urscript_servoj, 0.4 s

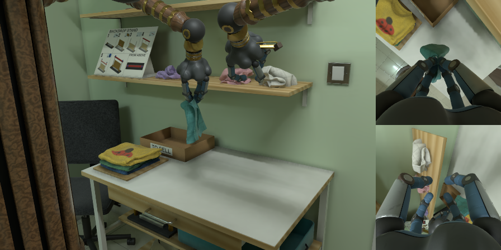R joints 64 93 -105 138 26 -61 -52, 683 -204 478, 77 16 -61, -57 61 -56, 49, tips 0 -34 179, 35 0 179, 0 34 179, -35 0 179. L joints 17 102 -115 108 76 -77 -88, 660 37 362, 29 25 -92, 96 -6 29, 4, tips 0 10 182, 11 -3 182, 1 -13 181, -11 2 181. Torso joints 522. Base. Camera -357 -725 617, 76 59 -28, 61 -79 -4
servoj([1.1164, 1.6160, -1.8411, 2.4052, 0.4621, -1.0633, -0.9031]) # right
rq_move(191) # right
set_thumb([0.000, -0.034, 0.179]) # right
set_index([0.035, 0.000, 0.179]) # right
set_middle([0.000, 0.034, 0.179]) # right
set_ring([-0.035, 0.000, 0.179]) # right
servoj([0.2961, 1.7756, -2.0116, 1.8853, 1.3230, -1.3514, -1.5281]) # left
rq_move(250) # left
set_thumb([0.000, 0.010, 0.182]) # left
set_index([0.011, -0.003, 0.182]) # left
set_middle([0.001, -0.013, 0.181]) # left
set_ring([-0.011, 0.002, 0.181]) # left
set_torso([0.522])
set_base([0.000, 0.000, 0.0000])

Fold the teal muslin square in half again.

set_index([0.034, 0.000, 0.179]) # right
set_middle([0.000, 0.035, 0.179]) # right
set_ring([-0.034, 0.000, 0.179]) # right
servoj([0.2776, 1.7677, -1.9918, 1.8310, 1.3887, -1.3975, -1.4435]) # left
rq_move(255) # left
set_thumb([0.000, -0.009, 0.171]) # left
set_index([-0.014, 0.000, 0.168]) # left
set_middle([0.000, 0.008, 0.168]) # left
set_ring([0.011, 0.000, 0.168]) # left
set_base([0.000, 0.000, 0.0001])
